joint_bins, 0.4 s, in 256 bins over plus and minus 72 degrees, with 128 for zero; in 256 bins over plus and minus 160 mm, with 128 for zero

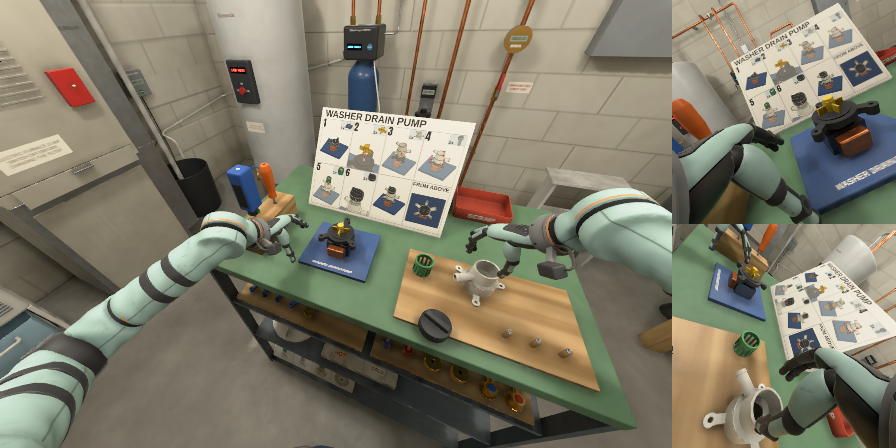R joints 53 71 -31 116 94 -79 41, 519 -227 96, 0 0 -100, 84 55 1, 58, tips 13 4 104, 20 74 105, 6 75 105. L joints 36 52 -20 117 61 -73 71, 553 187 56, 19 -37 -91, -97 5 -22, 81, tips 13 10 103, 18 -89 104, 3 -90 105. Torso joints 194. Base. Head 10 32. Camera 180 14 478, 72 14 -68, 17 -99 -3

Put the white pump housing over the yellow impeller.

124 130 130 128 128 131 124 183 128 128 128 128 128 128 128 128 128 128 128 128 128 128 128 128 255 128 128 128 128 128 128 128 128 128 128 128 128 128 128 128
